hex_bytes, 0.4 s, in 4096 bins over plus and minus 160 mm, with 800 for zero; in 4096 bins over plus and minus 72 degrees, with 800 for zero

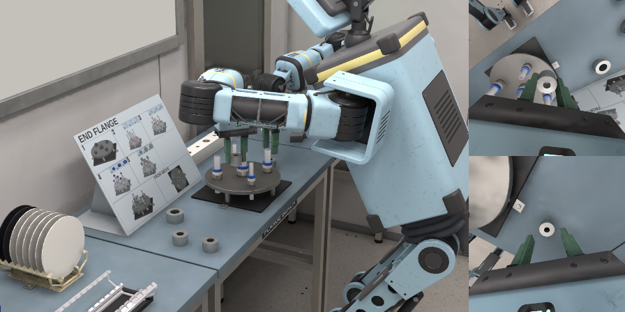R 112 837 2153, 0 100 -1, -40 1 92, 53. L 0 755 1858, 0 100 -1, -95 0 -33, 34. Base. Camera 908, 0 37 93, 100 1 0

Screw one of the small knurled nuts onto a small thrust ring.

7E77FF83A8037FE7EC85B7495C58138027F767BC60800800800
